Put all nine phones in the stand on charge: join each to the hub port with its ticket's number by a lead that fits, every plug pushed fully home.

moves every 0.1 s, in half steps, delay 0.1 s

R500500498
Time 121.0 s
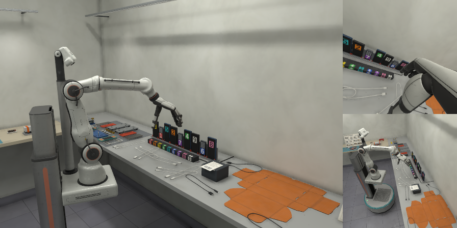C514 R490620672499600499593501536136t521485675i530648677m506649678r482650673l460647646e370552607

R500496498
R500488498e500488500
R500474500e500476500
R500464500e500464500
R500458498e500460500
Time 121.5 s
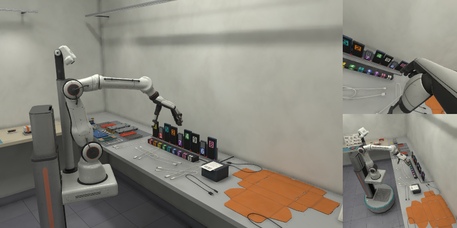C514 R490617672499600499593501536136t521485675i530648677m506649678r482650673l460647646e370549607

R500448498e500458500
R500448498e500458500
R500456498e500458500
R500460498e500458500
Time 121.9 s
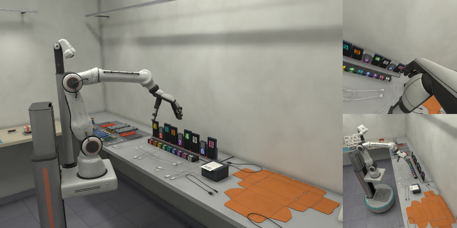C514 R490606672499600499593501536136t521485675i530648677m506649678r482650673l460647646e370541607

R500458500e500458500
R500456500e500458500
R500456498e500458500
R500460498e500458500
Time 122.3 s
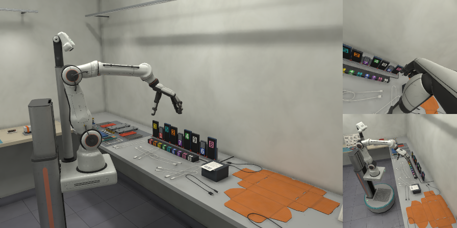C514 R490597672499600499593501536136t521485675i530648677m506649678r482650673l460647646e370531607

R500460498e500458500
R500460498e500458500
R500456498e500458500
R500458498e500460500
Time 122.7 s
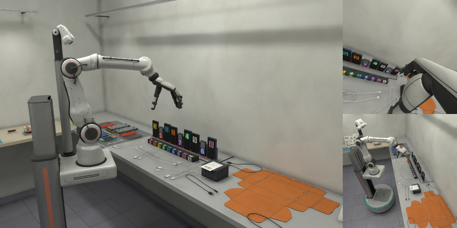C514 R490588672499600499593501536136t521485675i530648677m506649678r482650673l460647646e370522607

R500458500e500460500
R500460500e500458500
R498460498e500458500
R498460498e500458500
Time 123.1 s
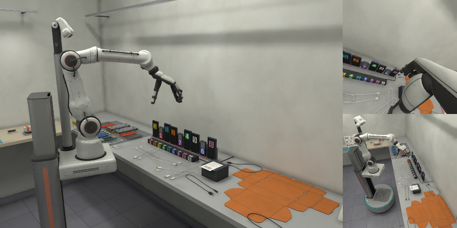C514 R490579672499600499593501536136t521485675i530648677m506649678r482650673l460647646e370513607

R500464498e500458500
R500478498e500466500
R500490498
hold
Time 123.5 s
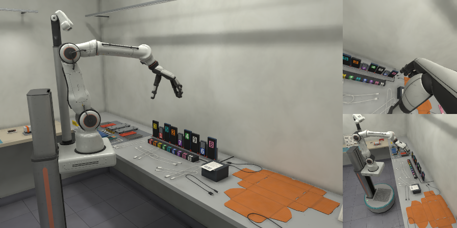C514 R490572672499600499593501536136t521485675i530648677m506649678r482650673l460647646e370505607

hold
hold
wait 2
Ri499500500m500496500
Ri497500500m500472496r500482502l500495503
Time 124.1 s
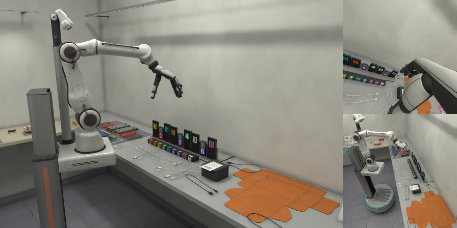C514 R490572672499600499593501536136t521485675i530648677m506649678r482650673l460647646e370504607

Ri494500500m501433475r500445491l503462510
Ri493500499m503425442r502415453l509422491
Rm503451438r504433430l510419448
Rm502484459r502474441l505455435
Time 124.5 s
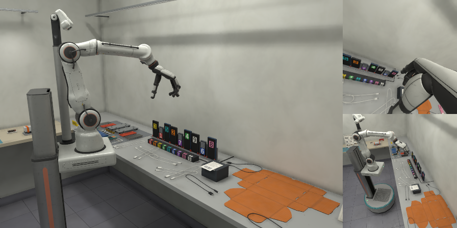C514 R490572672499600499593501536107t521484675i524647677m507578647r483585657l465599654e370504607

Rr501497470l500493458
Rl499504486
Rt500501500i500501500m500500499r501499496l501501493
R500502502497496496500t500506501i500495500m500500499
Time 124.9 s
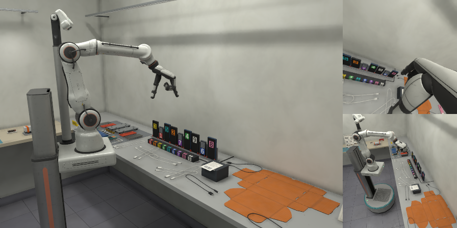C514 R490572672499600499593501536097t521484675i522643678m509562606r485557596l469556589e370504607

R501508504494492491500t500511501i500490500
R500516510490486485500t500515501i500488500
R498522514486480478500t500513500i500489500
R497530519483474472500t500512500i500488500
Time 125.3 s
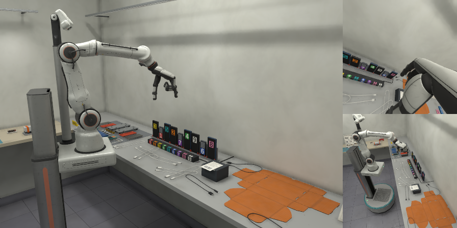C514 R490574673506600495591497541080t522497677i522633678m509562605r486557594l470555585e370505606

R497536521481470469500t500512500i500489500
R498542525481466467500t500512500i500489500
R498544525481462469500t500511500i500488493
R500548524483460470500t500509497i500488487
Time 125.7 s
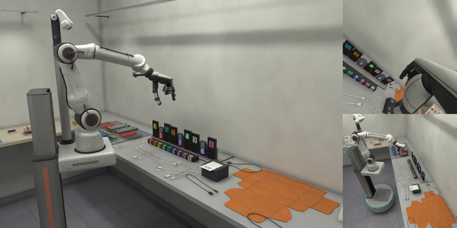C514 R492582677530594485577485561056t522513677i522618678m509562605r486557594l470555585e368505602

R500552526483458472500t500509491i502489480
R500554526484456474500t501510483i502490486
R500556526486454478500t500506487i501490493
R502556526487454482500t500504491i501490499
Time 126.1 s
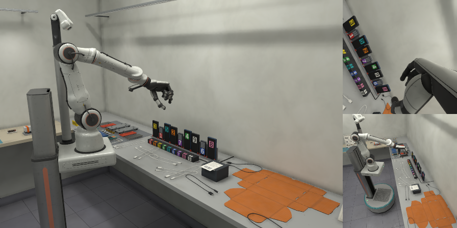C514 R493592683554583486551482584033t523527667i524600658m509562605r486557594l470555585e369505602

R504554524490456487500t501507494i501488500
R504554524491456491500t502511495i501495500
R504560524489452498500t502510497i501494499
R506560525490448500500t501507499i500497500
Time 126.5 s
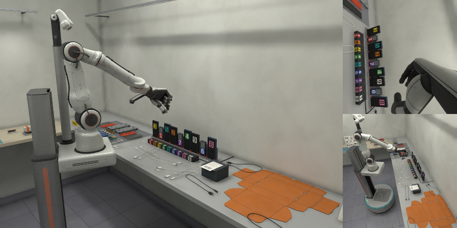C514 R494603690565576499518487598018t523536656i525588657m509562605r486557594l470555585e375504608

R508562525490448504500t500507500i500497500
R510558523491448506500t500499499i500498499r499500499
R509554521491448509500t501506497i502490496m500500498r499501497l500501498
R509550519491448509500t500502500i500499500m500500501r500501500l500501500
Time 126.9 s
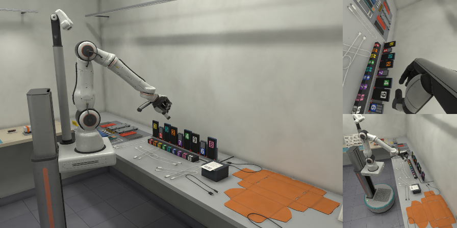C514 R494616697561577518479495598008t524544654i525585657m509562605r486557594l470555585e392503618

R509548519491448509500t500504501m500500501r500500501l500500501
R509546519489448510500
R509544519489448508500
R507542519489448506500t500501500
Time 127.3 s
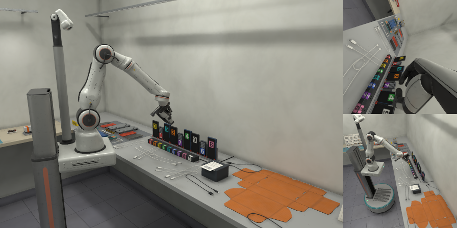C514 R495627703546583533443499582004t525547654i526584657m509562605r486557594l469556585e412508626

R505540519486450504500
R505538517484450502500
R503536518484450502500
R503534518484450501500
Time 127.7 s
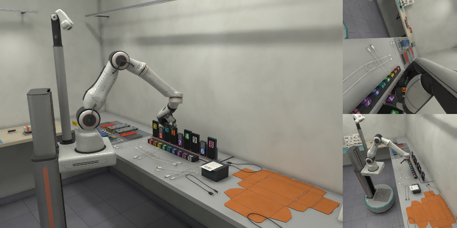C514 R495636707528588539415503553004t525548654i525584657m509562605r486557594l469556585e430517634

R503534518482450499500
R502532516479452497500
R501532518479452495500
R499532518477452494500
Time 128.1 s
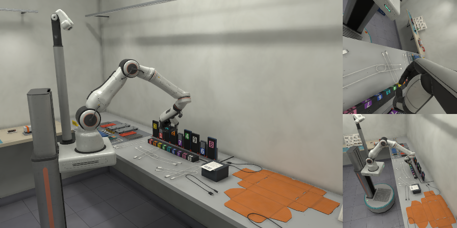C514 R495644711514593535402508517003t525548654i525584657m509562605r486557594l469556585e441529644

R499530518477454494500
R499530518474456492500
R499530518472456490500
R499530516472456490500
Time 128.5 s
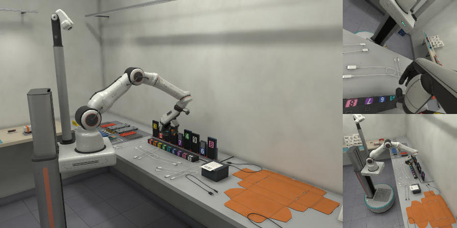C514 R495652714507597522403512479003t525548654i525584657m509562605r486557594l469556585e445541657

R499530516472456490500
R497530517470458489500
R497530517470460487500
R496528515472462488500
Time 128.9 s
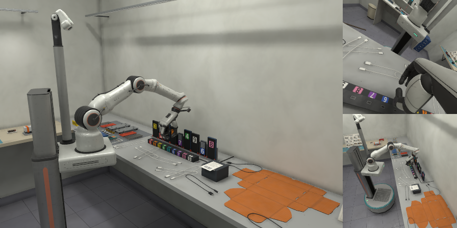C514 R495659717509600503417509445003t525548654i525584657m509562605r486557594l469556585e444555670

R496522511476468490500
R497518509480476491500
R497512505485484492500
R496508503491488493500
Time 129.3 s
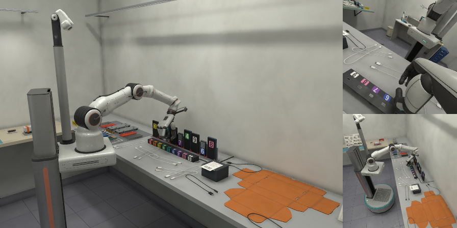C514 R496664719517598487433502426003t525548654i525584657m509562605r486557594l469556585e440567680

R498502500495494497500
hold
hold
hold
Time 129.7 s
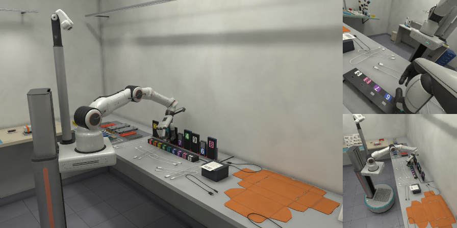C514 R496665719520597483438499422003t525548654i525584657m509562605r486557594l469556585e439570682

hold
hold
R497496496
R497496494
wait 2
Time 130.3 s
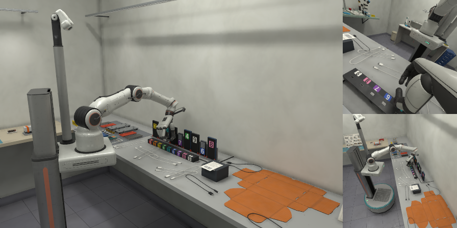C514 R495665719520597484437500422003t525548654i525584657m509562605r486557594l469556585e439569682

hold
B500498500
B499488500
B497473500
B495458500
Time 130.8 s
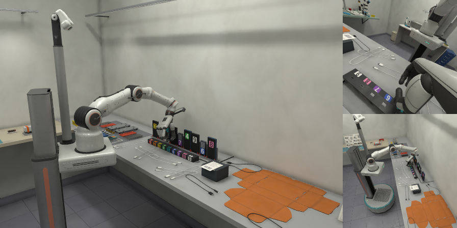C514 R496665718520596483437500422003t525548654i525584657m509562605r486557594l469556585e439569680

B495449500
B494445500
B495448500
B495455500
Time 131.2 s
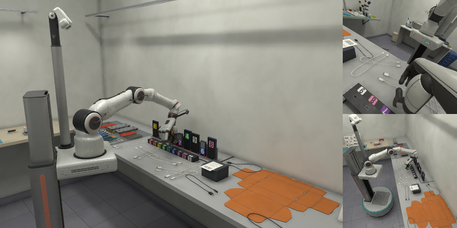C514 R501665696520597483437500422003t525548654i525584657m509562605r486557594l469556585e445569660

B497465500
B498480500
hold
hold
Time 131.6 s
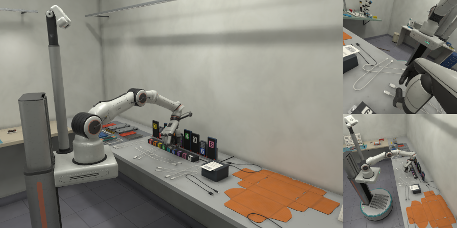C514 R505665681520597484438500422003t525548654i525584657m509562605r486557594l469556585e449569645

hold
hold
hold
R499484496
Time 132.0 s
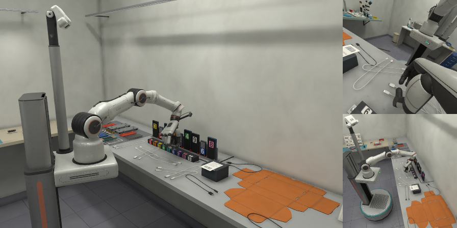C514 R505665682520597484438500422003t525548654i525584657m509562605r486557594l469556585e448569645

R498474498
R499486496
R501516496
R501552494
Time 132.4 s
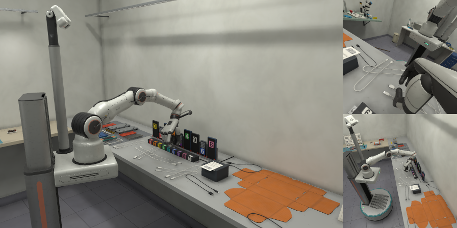C514 R505662682520597484438500422003t525548654i525584657m509562605r486557594l469556585e448567645

R501574494i500501500
R499574496m499500500
R500560498502500500500
R498538498
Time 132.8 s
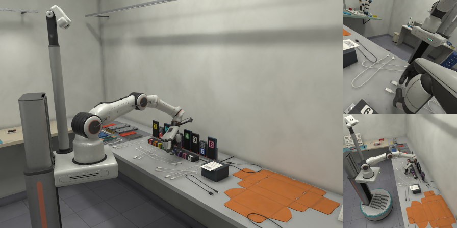C514 R505676681520597483437499422004t525548654i526585657m509562605r486557594l469556585e450577646

R500522498
R500508500
R498504498
hold
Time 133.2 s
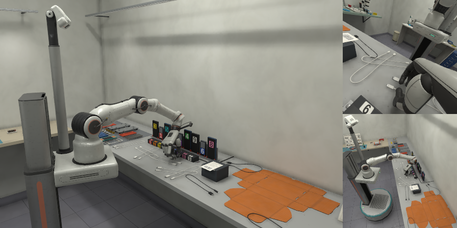C514 R505682681520597484437500422004t525548654i526585657m508562605r486557594l469556585e450581646

Ri501500500
hold
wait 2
R501500496
R503504495i499500500m501500500
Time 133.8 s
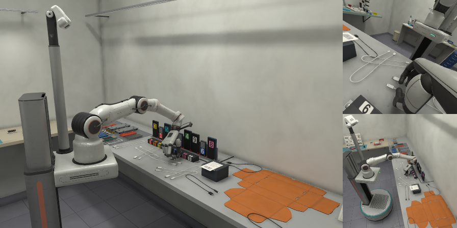C514 R505683681520597484437500422004t525548654i527585657m508562605r486557594l469556585e450581646

R503508495
R501508496
R503506495500500498500i499500500
R503506493
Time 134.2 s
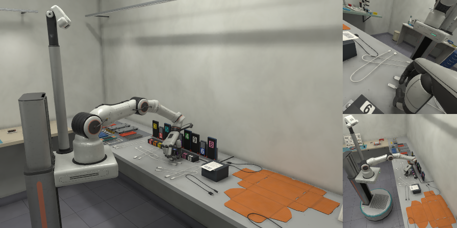C514 R506685681520597484437500422004t525548654i526585657m509562605r486557594l469556585e451582646

R503506495
R501506496
R499506496
R498508498
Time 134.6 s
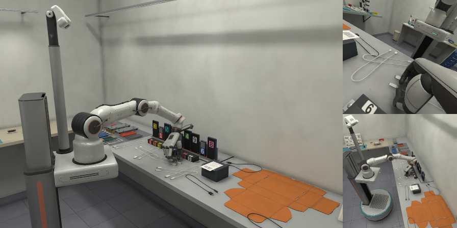C514 R507686680520597483437500422004t525548654i525585657m509562605r486557594l469556585e451584646

R500508498
R500506498
R500506498
R498498498
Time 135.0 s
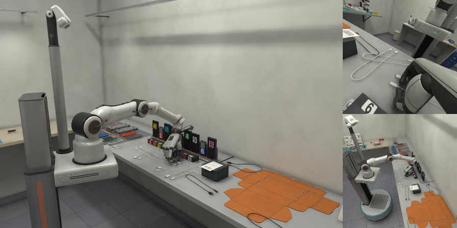C514 R507688680520596483437500422004t525548654i525585656m509562605r486557594l469556585e451586646

hold
hold
hold
hold
hold
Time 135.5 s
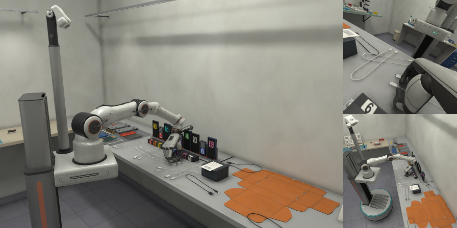C514 R507688680520596483437500422004t525548654i525585657m509562605r486557594l469556585e451586646

Rt500505500i501495500
hold
Ri501495500
Rt500503500i500495500
Rt500503500i500495500
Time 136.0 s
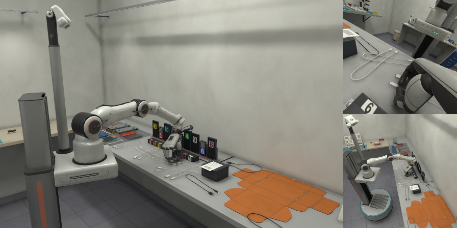C514 R507688680520596483437500422000t525553654i526580657m509562605r486557594l469556585e451586646

Rt499503500i500495500
Rt500504500
Rt500504500
Rt500501499i500497498r500500499l501500499
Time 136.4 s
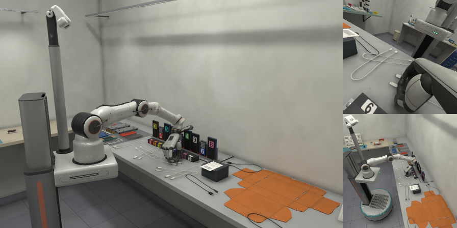C514 R507688680520596483437500422000t524557655i526575658m509561605r486557594l469556585e451586646

Rt500503498i501495497m500500497r500501497l501500498
Rm500500496r500500496l501500496
Rm500500496r500500496
Rt501503498i501496498m500500496r500501496l500501497
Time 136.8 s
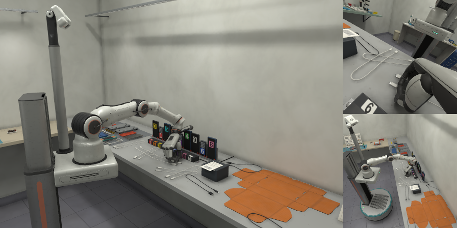C514 R507688680520596483437500422000t524557654i527574657m509562602r486557591l470556582e451586646

Rt501504498i501495498m500500496r500501497l500501497
Rm500500496r500501497l500501497
Rt500503498i500496498m500500498l501500499
Rt500499499i499502499m500500503r500500502l501499502
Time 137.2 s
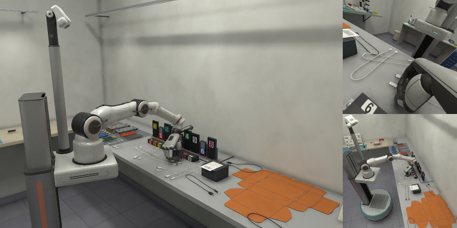C514 R507688680520596483437500422000t524557654i527573657m509562597r486558586l469557578e451586646

Rt500494500i499509500m500500503r500501505l501498504
Rt500492501i499511500m499500503r499501505l501498504
Rm499500503r500500503l500500503
Rm500500503r500499502l500500502
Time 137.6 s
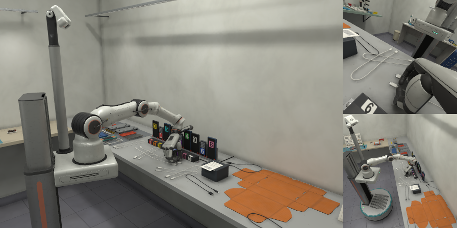C514 R507688680520596483437500422001t524550654i526583656m509562600r486558591l470555582e451586646

Rm500500503r500499502l500500502
Rm500500503l500500501
hold
Ri499500500
R500500498
R500504498
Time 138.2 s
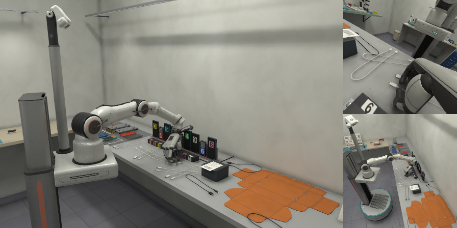C514 R507688680520596483437500422004t524548655i525585656m509561605r486557594l469555584e451586646

R497506496
hold
hold
Ri499500502
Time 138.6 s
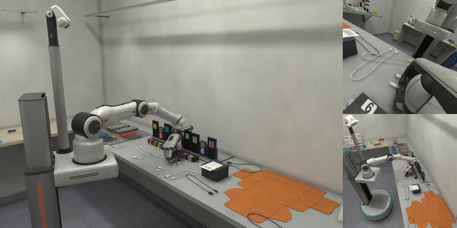C514 R507688680520596483437500422003t524548655i525584656m509561605r486557594l469555584e451586646

Ri499501502
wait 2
R500502498t500505500i500495501
R500498498
Rt500505500i501495500
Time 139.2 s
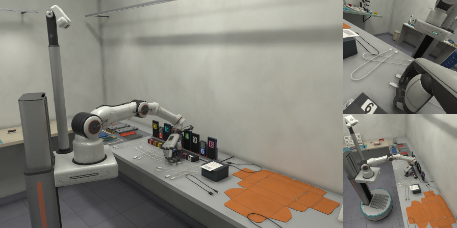C514 R507688680520596483437499422000t524551655i526582657m509561605r486557594l469555584e451586646

Rt500504500i501494499
Rt500503500i501494499
Rt500504500
Rt500504500
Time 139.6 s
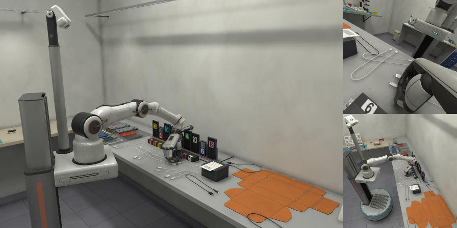C514 R507688680520596483437500422000t524556655i527575657m509561605r486557594l469555584e451586646

Rt500501499i500498499
Rt501504497i501495497m500500497r500500497l501501497
Rt501507495i501492495m500500495r500500496l501501496
Rr500500496
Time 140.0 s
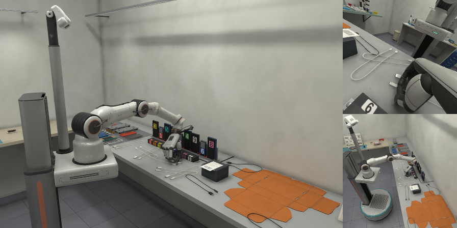C514 R507688680520596483437500422000t524556655i527575657m509561603r486557592l470556583e451586646

Rt501507497i501493497m500500495r500500496l501501496
Rt501504498i501496498m500500496r500500496
Rm500500496r500501496l501501497
Rm500500496r500501496l500501497
